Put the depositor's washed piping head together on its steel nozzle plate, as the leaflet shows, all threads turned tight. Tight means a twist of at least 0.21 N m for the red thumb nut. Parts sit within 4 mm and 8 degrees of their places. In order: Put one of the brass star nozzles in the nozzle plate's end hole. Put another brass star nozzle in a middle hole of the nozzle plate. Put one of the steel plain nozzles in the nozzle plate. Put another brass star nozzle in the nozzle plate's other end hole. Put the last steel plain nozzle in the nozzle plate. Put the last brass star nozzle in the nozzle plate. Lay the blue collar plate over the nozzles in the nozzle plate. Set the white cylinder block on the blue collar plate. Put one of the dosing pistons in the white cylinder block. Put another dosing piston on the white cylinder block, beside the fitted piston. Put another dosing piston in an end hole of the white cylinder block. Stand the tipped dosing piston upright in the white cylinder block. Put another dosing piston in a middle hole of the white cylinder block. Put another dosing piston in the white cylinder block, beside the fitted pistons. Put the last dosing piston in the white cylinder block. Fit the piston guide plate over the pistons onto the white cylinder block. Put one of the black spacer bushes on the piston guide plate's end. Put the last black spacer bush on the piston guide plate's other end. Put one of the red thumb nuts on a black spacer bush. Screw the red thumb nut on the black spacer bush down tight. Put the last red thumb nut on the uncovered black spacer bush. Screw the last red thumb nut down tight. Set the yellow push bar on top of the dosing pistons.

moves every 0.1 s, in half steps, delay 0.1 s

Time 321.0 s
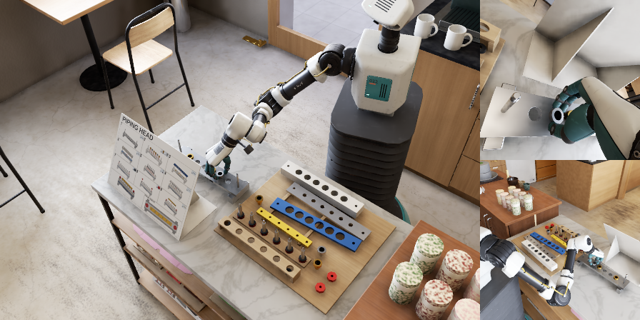C546 R459823542499600503411501454025t515523625i524564625m506565626r490543556l478542551e509807620

Rt500495500i500513500m500509500r500499503l500499503
Rt500498500i500512500r500498507l501498506
R503494499t500499500i500511500m500506500r500499504l500500503
R507472493500496500500l500500503
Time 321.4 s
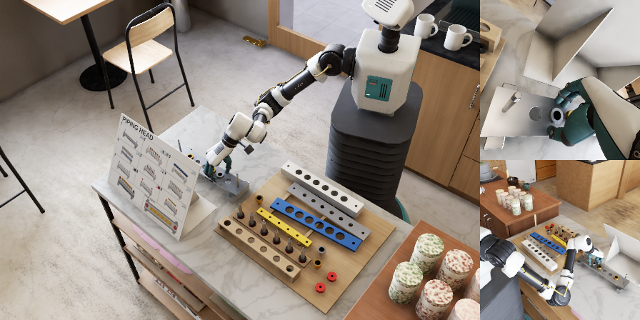C546 R459823542499600503411501454041t515518625i523576625m506574626r490541561l478540556e509807620

R518446480500492500500i500503500m500503500r500500502l500500502
R534430463500484500500i500496501m500499500r500500502
R550428446500476500500i500495501r500500502
R559432436500470500500i500495500r500500502l501500501
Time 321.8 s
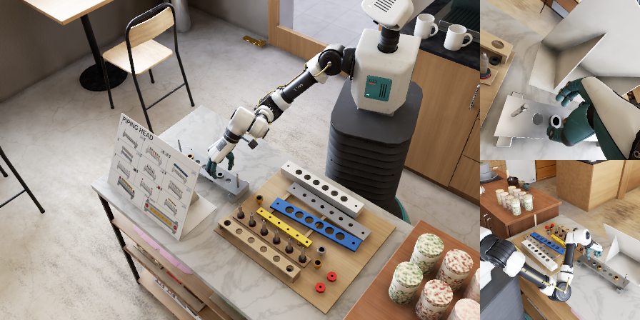C546 R463813536499600503415501447046t515517625i524580626m506577626r490541564l478540558e509808613

R561440432500468500500
R566460426499466497500
R568480422499466497500l500499501
R572496420500464500500
